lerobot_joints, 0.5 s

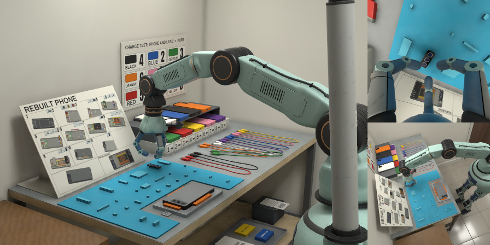R joints 10 59 48 1 67 -100, 657 -124 46, 0 0 -100, 1 100 0, 35, tips 0 -25 133, 22 13 132, -22 12 133. Torso joints 290. Base. Camera -320 1192 614, 53 -81 -26, -84 -55 1
{"j1.pos": 10.5, "j2.pos": 59.2, "j3.pos": 47.5, "j4.pos": 1.3, "j5.pos": 66.5, "j6.pos": -100.3, "grip.pos": 25, "thumb_x.pos": 0.0, "thumb_y.pos": -25.5, "thumb_z.pos": 132.7, "index_x.pos": 22.0, "index_y.pos": 12.7, "index_z.pos": 132.5, "middle_x.pos": -22.3, "middle_y.pos": 12.4, "middle_z.pos": 132.9, "t1.pos": 290.2, "forward.pos": 0.0, "left.pos": 0.0, "turn_left.pos": 0.0}

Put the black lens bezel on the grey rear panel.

{"j1.pos": 10.3, "j2.pos": 60.7, "j3.pos": 47.8, "j4.pos": 1.3, "j5.pos": 64.7, "j6.pos": -100.1, "grip.pos": 25, "thumb_x.pos": 0.0, "thumb_y.pos": -26.0, "thumb_z.pos": 133.0, "index_x.pos": 22.1, "index_y.pos": 12.3, "index_z.pos": 132.4, "middle_x.pos": -22.5, "middle_y.pos": 12.4, "middle_z.pos": 132.8, "t1.pos": 290.2, "forward.pos": 0.1, "left.pos": 0.0, "turn_left.pos": 0.0}
